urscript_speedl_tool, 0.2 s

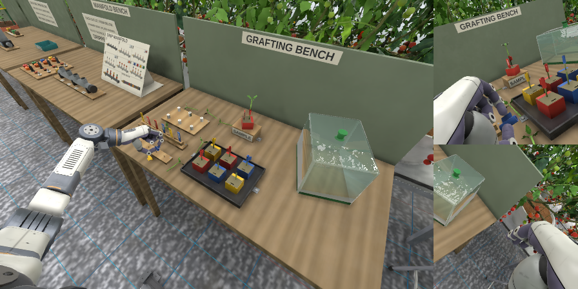R 587 255 118, 0 100 0, 25 0 97, 96, tips 15 -12 123, 21 106 124, 4 106 125, -13 107 122, -28 104 102. L -223 552 536, 60 80 0, -65 48 -59, 6, tips 17 -31 107, 19 -60 108, 7 -44 67, -10 -41 60, -22 -41 54. Base. Head 15 45. Camera 665, 0 71 71, 100 0 0

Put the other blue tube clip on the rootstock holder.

speedl(in_tool([0.000, 0.000, 0.000, 0.00, 0.00, 0.00]), a=5) # right
rq_move(0) # right
set_thumb([0.000, 0.000, 0.000]) # right
set_index([0.000, 0.000, 0.000]) # right
set_middle([0.000, 0.000, 0.000]) # right
set_ring([0.000, 0.000, 0.000]) # right
set_little([0.000, 0.000, 0.000]) # right
speedl(in_tool([0.000, 0.000, 0.000, 0.00, 0.00, 0.00]), a=5) # left
rq_move(246) # left
set_thumb([0.000, 0.000, 0.000]) # left
set_index([0.000, 0.000, 0.000]) # left
set_middle([0.000, 0.000, 0.000]) # left
set_ring([0.000, 0.000, 0.000]) # left
set_little([0.000, 0.000, 0.000]) # left
set_base([-0.030, -0.085, 0.21])
set_head([0.00, 0.00])
